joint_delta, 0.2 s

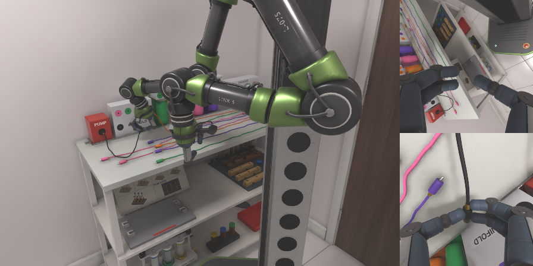R joints 14 10 74 -18 -106 -11, 494 -385 58, 25 -24 -94, 97 3 25, 6, tips 0 -10 127, 12 13 131, -12 13 131. L joints -21 -42 140 0 -100 -79, 171 91 208, -14 -62 -77, 11 76 -64, 21, tips 0 20 130, 12 -18 131, -12 -18 131. Torso joints 816. Base. Camera 70 847 591, 11 -91 -40, -99 -10 -4

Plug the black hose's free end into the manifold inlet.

R489530463455524396494t500508496i500492496m500491495 L500500500500500500499t500500500i500500500m500500500 B500500500
